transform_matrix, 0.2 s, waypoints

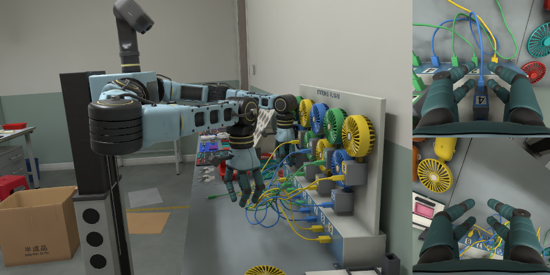R 376 -317 963, 0 0 -100, -48 88 0, 20, tips 19 -18 131, 19 18 131, -19 18 131, -19 -18 131. L 573 86 921, -3 0 -100, -1 100 0, 19, tips 18 18 131, 19 -17 131, -19 -19 131, -19 19 131. Base. Camera 304 -1063 1288, -2 98 -22, 100 0 -7
right matrix: -0.879 -0.477 0.002 0.376 -0.477 0.879 0.002 -0.317 -0.003 0.001 -1.000 0.963; gripper: 0.020; thumb: 0.019 -0.018 0.131; index: 0.019 0.018 0.131; middle: -0.019 0.018 0.131; ring: -0.019 -0.018 0.131
left matrix: -1.000 -0.011 -0.025 0.573 -0.011 1.000 0.004 0.086 0.025 0.004 -1.000 0.921; gripper: 0.019; thumb: 0.018 0.018 0.131; index: 0.019 -0.017 0.131; middle: -0.019 -0.019 0.131; ring: -0.019 0.019 0.131
base: 0.000 0.000 0.000

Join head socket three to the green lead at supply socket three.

right matrix: -0.879 -0.477 0.003 0.375 -0.477 0.879 0.002 -0.317 -0.003 0.001 -1.000 0.963; gripper: 0.021
left matrix: -1.000 -0.011 -0.025 0.570 -0.011 1.000 0.004 0.086 0.025 0.004 -1.000 0.927; gripper: 0.020; index: 0.019 -0.018 0.131
